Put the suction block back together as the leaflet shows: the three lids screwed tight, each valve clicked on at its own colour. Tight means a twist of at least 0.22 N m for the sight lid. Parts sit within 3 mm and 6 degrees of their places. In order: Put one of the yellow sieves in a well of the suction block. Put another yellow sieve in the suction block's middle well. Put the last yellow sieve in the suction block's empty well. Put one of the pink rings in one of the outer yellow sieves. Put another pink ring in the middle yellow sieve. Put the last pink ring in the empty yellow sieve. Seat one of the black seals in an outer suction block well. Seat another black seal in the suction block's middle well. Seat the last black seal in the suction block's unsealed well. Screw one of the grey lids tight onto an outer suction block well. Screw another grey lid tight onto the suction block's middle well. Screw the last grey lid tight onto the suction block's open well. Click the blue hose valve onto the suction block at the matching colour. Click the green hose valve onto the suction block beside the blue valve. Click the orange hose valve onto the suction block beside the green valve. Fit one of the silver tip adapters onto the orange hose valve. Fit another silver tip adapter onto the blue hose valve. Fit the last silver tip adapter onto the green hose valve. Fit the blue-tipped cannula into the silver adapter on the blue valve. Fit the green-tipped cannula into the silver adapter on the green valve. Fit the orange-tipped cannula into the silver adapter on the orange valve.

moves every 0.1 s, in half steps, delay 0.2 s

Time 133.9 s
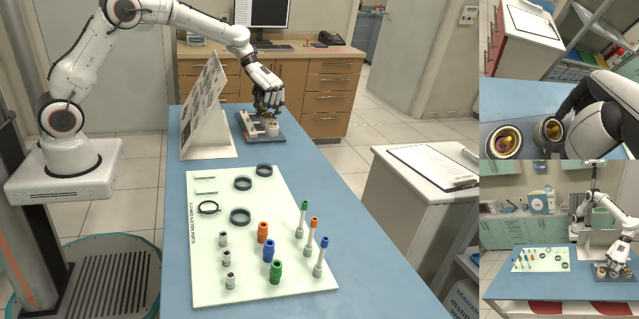C531 R531620537499600499586500449028t522533676i522601678m509563594r486559584l470558576e416529497

hold
hold
hold
Rt500503500i500498500
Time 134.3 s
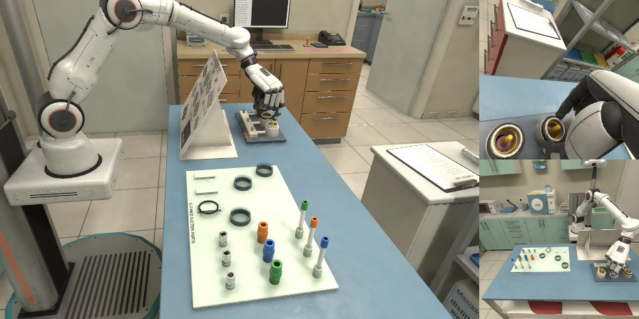C531 R531622537499600499586500449028t522533676i522601678m509563594r486559584l470558576e416529497

Rt500501500i500500501
Rt500499500i500501500
Rt500498500i500502500
Rt500498500i500502499
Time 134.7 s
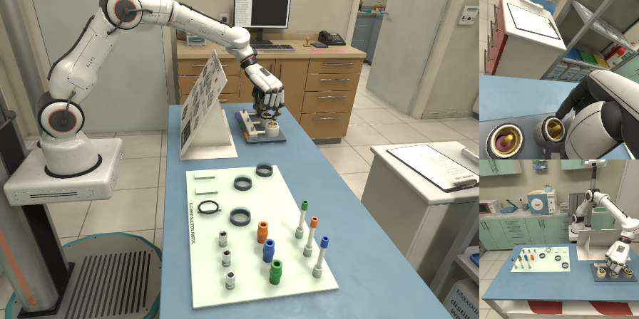C531 R531622537499600499586500449029t522532677i521602679m509563594r486559584l470558576e416529497

Rt500497500i500503500
Rt500496500i500504500m500499504r500499503l500499502
Rt500496500m500499507r500498506l500498506
Rm500499508r500498507
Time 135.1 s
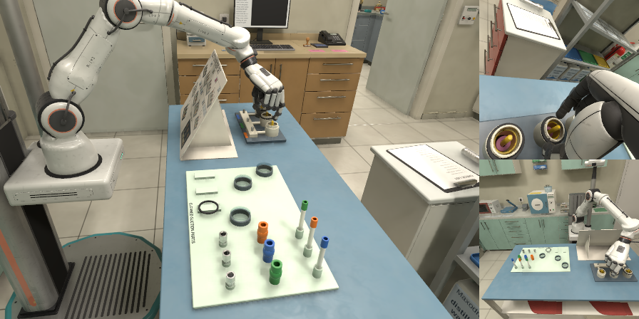C531 R531622537499600499586500449032t522530677i521604678m509563594r486559584l470558576e416529497

Rm500500506r500499506l501499505
Rm500500504
Rr500500502l501500502
R499492498
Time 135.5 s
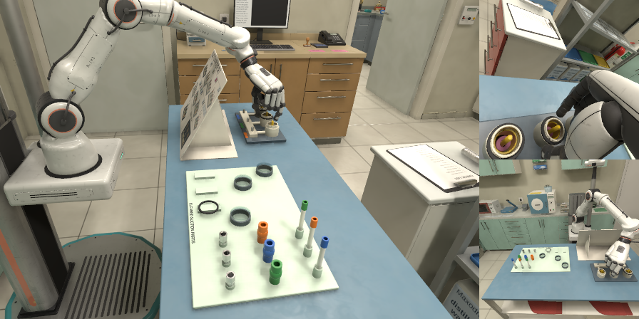C531 R531622537499600499586500449037t522526677i521607679m509562603r486557591l470556582e416529497

R499478498m500500501l500500501
R497462485
R494448460500502500500
R488442432500506500500
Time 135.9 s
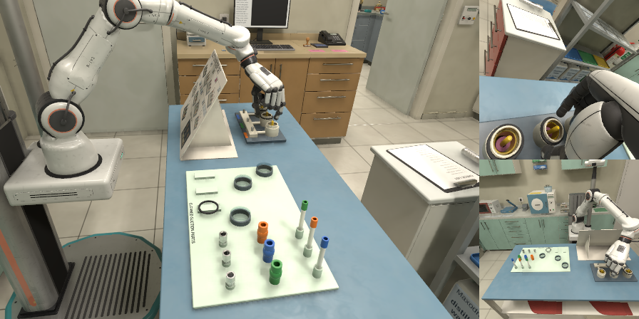C531 R531620537499600499586500449037t522526677i521607679m509562605r486557593l470555584e416529497

R486444412500508500500
R485448400500508500500
R485452397501506502500
R486450395498508501500
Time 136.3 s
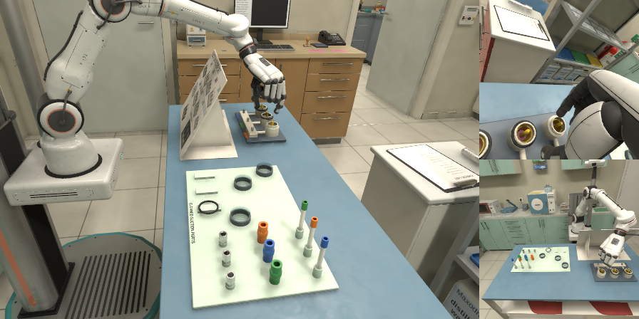C531 R529609524500600499584499446037t522526677i522607679m509562605r486557593l470555584e410523490

R486450395498508501500
R484454398498508501500
R480458396498508501500
R477462393498508501500
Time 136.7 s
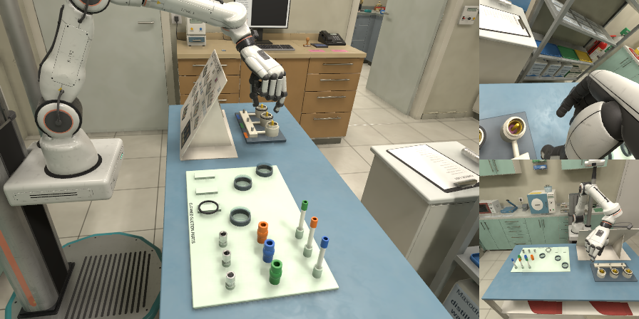C531 R526598503500600500582500442037t522526677i522607679m509562605r486557593l470555584e401517481

R472472392500508500500
R469482392500508500500
R466490394498508501500
R462500392498508501500
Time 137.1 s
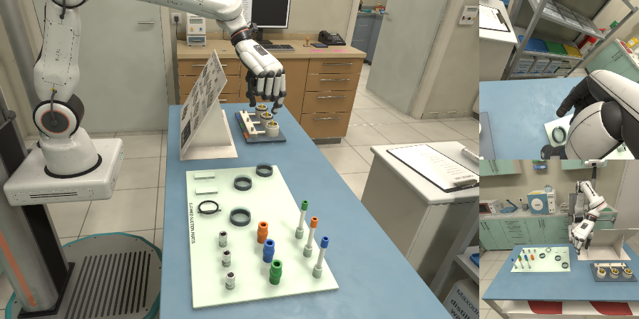C531 R521591480500600500578500438037t522526677i522607679m509562605r486557593l470555584e392513473

R458512394497508500500
R456524398497508500500
R454534402498510501500
R453544411498510501500
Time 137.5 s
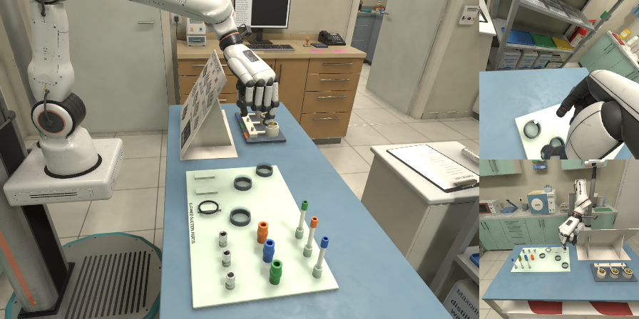C531 R513591457500600500575500434037t522526677i522607679m509562605r486557593l470555584e383511469

R452554416497508500500
R453558421499508498500
R450560417499508498500
R452560416497508500500
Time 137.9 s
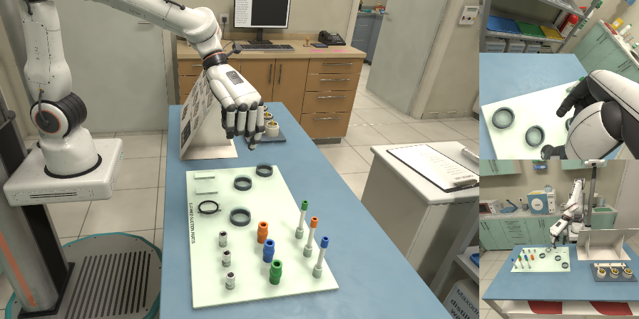C531 R503601438500600500570501429037t522526677i522607679m509562605r486557593l470555584e377510467

R452560419498508501500
R455558424498508501500
R457554427497508500500
R465542441497506500500
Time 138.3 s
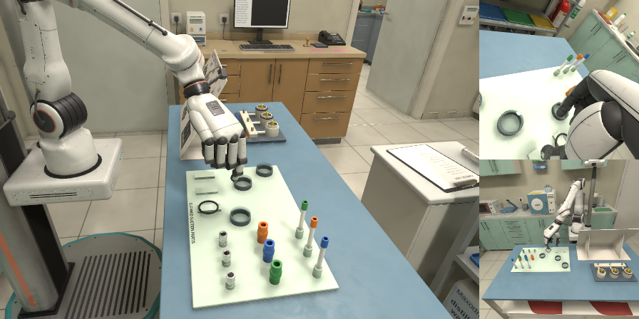C531 R492614420500600501566501425037t522526677i522607679m509562605r486557593l470555584e375510467

R476528460
R488514479497502500500
hold
hold
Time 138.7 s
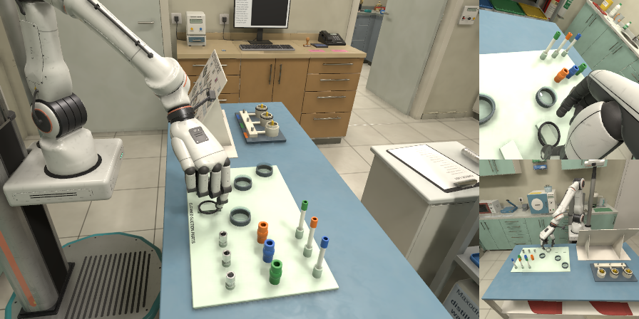C531 R485623407500600501563501423037t522526677i522607679m509562605r486557593l470555584e377510465

R500498500
hold
R500504500
R500510503
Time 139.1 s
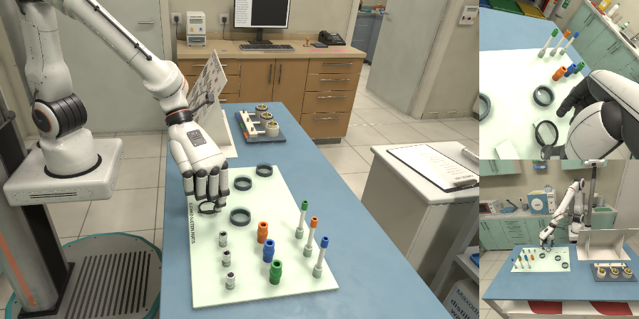C531 R484624406500600500563500422037t522526677i522607679m509562605r486557593l470555584e377510465

R500518503
R501522502
R501522502
R498516501
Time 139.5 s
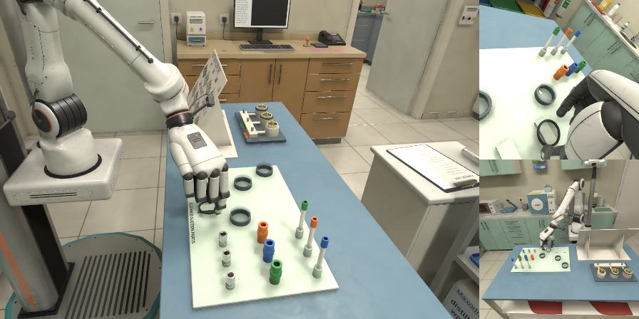C531 R484626406500600500563500422037t522526677i522607679m509562605r486557593l470555584e378510464

R498510501
hold
R498502501
Ri500500499
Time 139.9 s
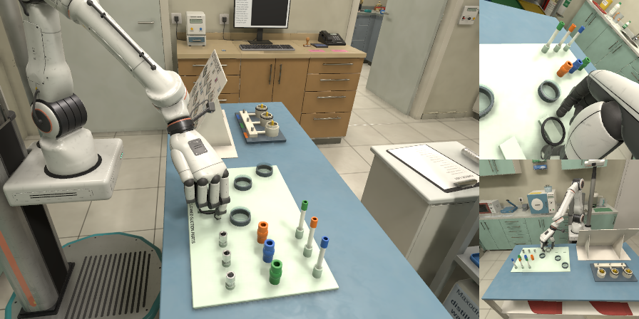C531 R485630406500600500563500422037t522526677i521607678m509562605r486557593l470555584e380511464

hold
Rt500505500i500494500
Ri500496500
Ri500496500
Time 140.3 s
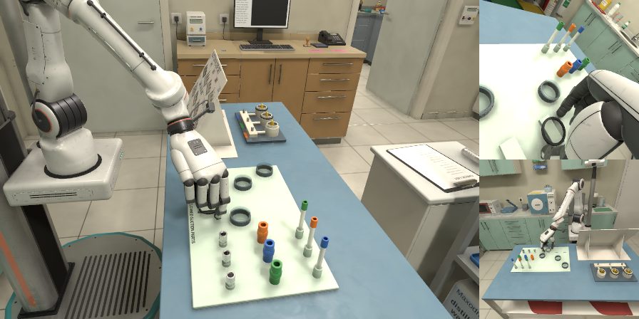C531 R485630407500600500563500422037t522526677i521607678m509562605r486557593l470555584e380511464

Rt500504500i500495500
Rt500504500
Rt500504500i500496500
R497496500t500502499i500497499m500500499
R497484500t500504499i500495499m500500496r499501496l500501497
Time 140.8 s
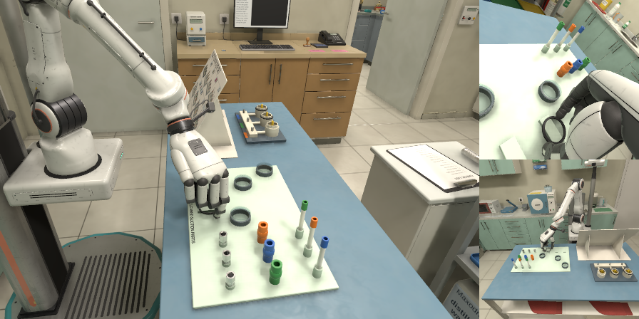C531 R485630406500600500563500422030t522531677i521603678m509562605r486557593l470555584e380511464

R500472500m500499495r500500496l501500496
R500468500t500506499i500495499m500500495r500500496l501501496
R500476500m500500495r500500496l501501497
Rm500500496r500500496l500501497
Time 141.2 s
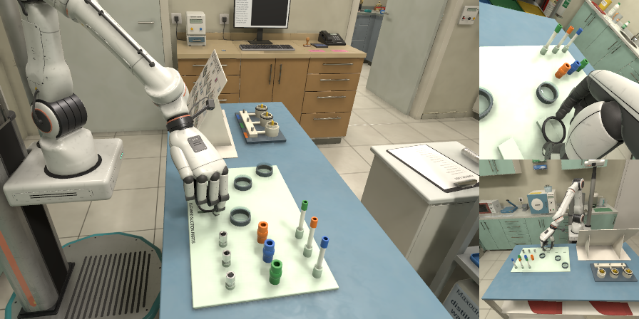C531 R485627406500600500563500422029t521531676i521602678m509562602r486558590l470556582e378510464

Rm500500496r500501496l500501497
hold
hold
Rm500501499r499501499l500500499
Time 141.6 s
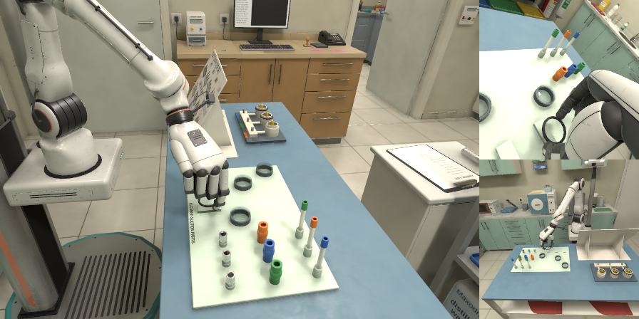C531 R485624406500600500563500422029t521532676i521601678m509562596r486558585l470557577e377510465

R498498501
R500500503
R500500503
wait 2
R505494511
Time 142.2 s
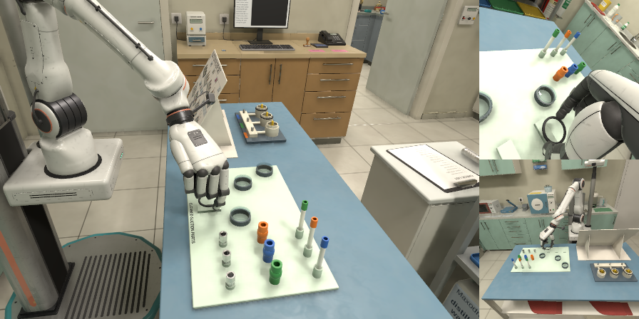C531 R485624407500600500563500422029t521532676i521601678m509562594r486559584l469558576e377510465

R514486522500498500500
R528474539500496500500
R540464555500494500500
R548456567500492500500
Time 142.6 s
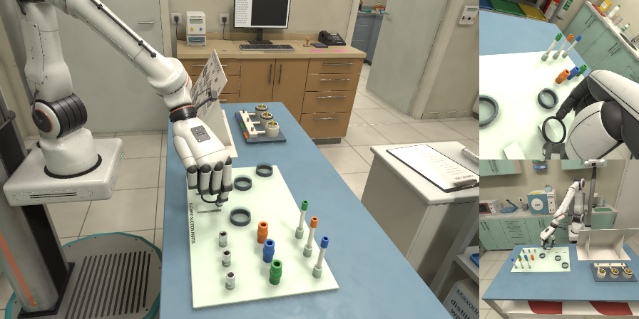C531 R487622410500600500563500423029t521532676i521601678m509562594r486559584l469558576e377510465

R553452573501490502500
R556452578501490502500
R556452578502490499500
R555454579502490499500
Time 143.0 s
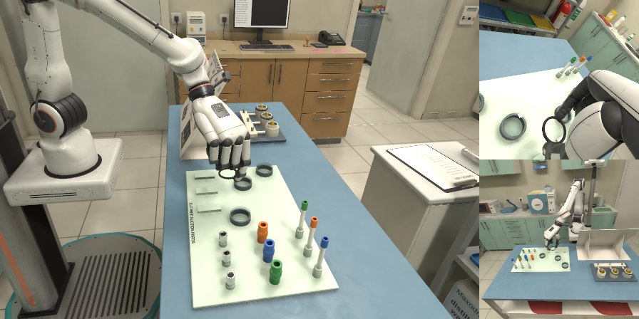C531 R498613425500600499568500427029t521532676i521601678m509562594r486559584l469558576e378510466

R554458582503490500500
R553466587503490500500
R551474591502490499500
R546486595502490499500
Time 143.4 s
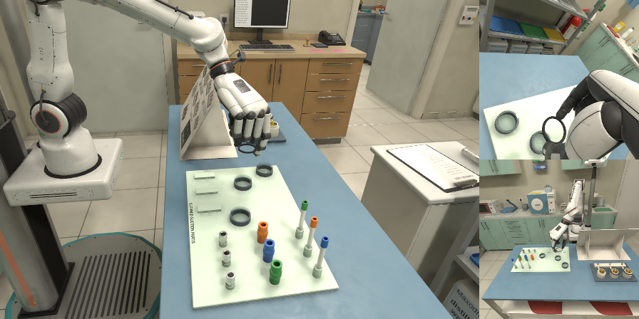C531 R510603442500600499573500431029t521532676i521601678m509562594r486559584l469558576e383511467

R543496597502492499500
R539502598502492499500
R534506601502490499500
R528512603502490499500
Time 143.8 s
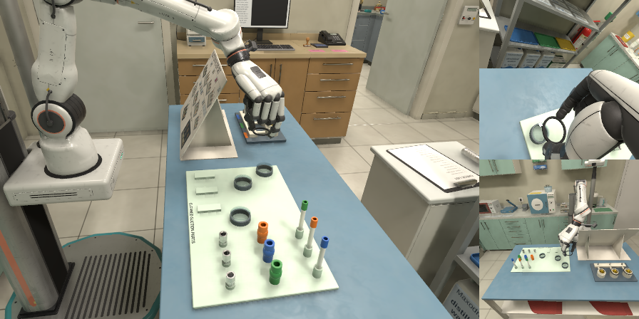C531 R521601463500600499577500436029t521532676i521601678m509562594r486559584l469558576e391513470

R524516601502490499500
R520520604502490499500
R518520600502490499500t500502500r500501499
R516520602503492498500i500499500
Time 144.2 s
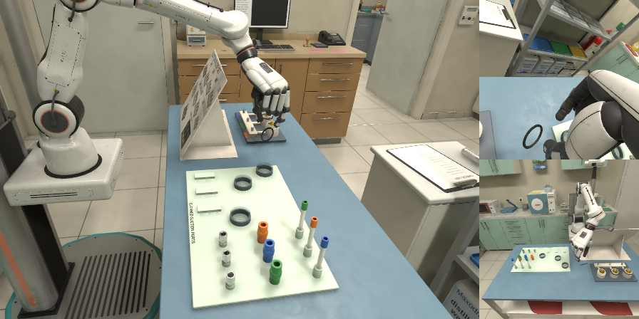C531 R527604485499600499581500442023t522536676i521598677m509562594r486559584l469558576e399516475

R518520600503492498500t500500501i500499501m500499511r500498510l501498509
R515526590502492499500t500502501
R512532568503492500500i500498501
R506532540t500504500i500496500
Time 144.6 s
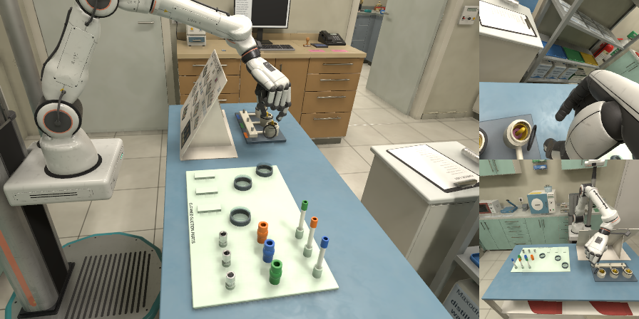C531 R532609507500600499585499447021t522537676i521597678m509561600r486557589l470556581e407520483

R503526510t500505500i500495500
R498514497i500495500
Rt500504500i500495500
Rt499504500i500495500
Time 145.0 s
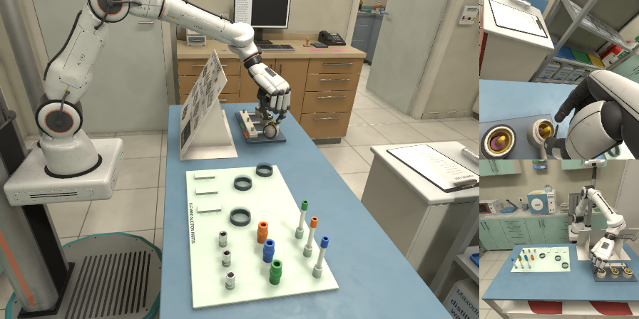C531 R533616515499600500586500449014t522542677i522593678m509561605r486557594l470556585e412523487

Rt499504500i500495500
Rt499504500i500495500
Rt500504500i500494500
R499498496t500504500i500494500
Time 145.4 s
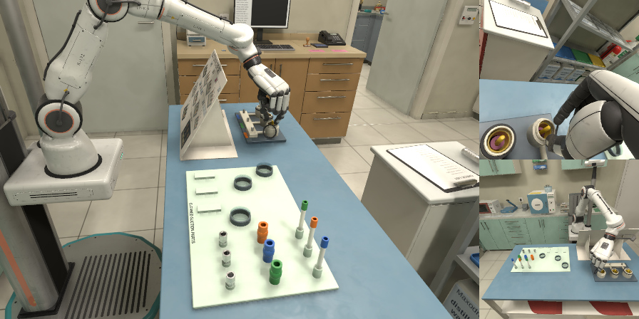C531 R533616515500600500586500449007t521547677i522587678m509561605r486557594l470556585e411523487

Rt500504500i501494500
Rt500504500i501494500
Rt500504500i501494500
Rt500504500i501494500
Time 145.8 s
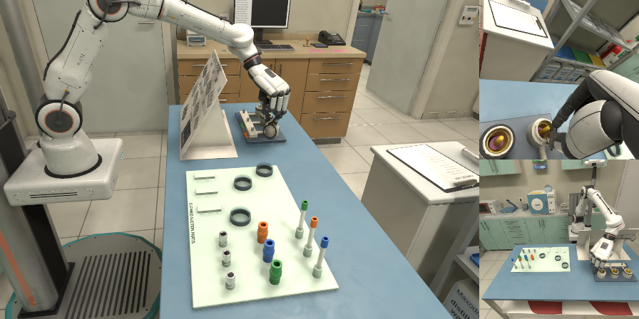C531 R533616514500600500586500449000t521551677i523580679m509561605r486557594l470556585e411523487

Rt500505500
Rt500495500i499508499
Rt500488500i498514500
Rt500483500i498519500
